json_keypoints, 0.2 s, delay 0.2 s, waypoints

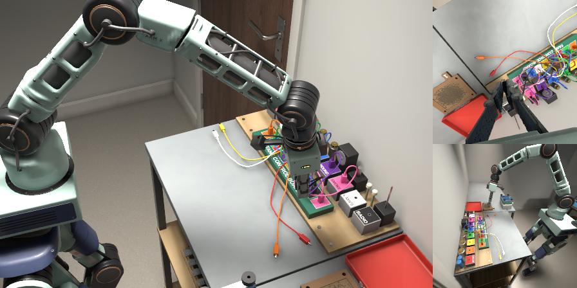R 575 -217 169, 20 14 -97, 17 97 18, 11. Base. Camera 159 -909 1009, 22 71 -67, 95 -30 0
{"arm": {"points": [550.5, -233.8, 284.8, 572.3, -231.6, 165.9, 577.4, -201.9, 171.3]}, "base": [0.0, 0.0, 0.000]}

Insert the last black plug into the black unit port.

{"arm": {"points": [598.2, -270.0, 263.7, 649.8, -271.4, 154.9, 649.9, -251.5, 156.6]}, "base": [0.1, -0.1, 0.000]}
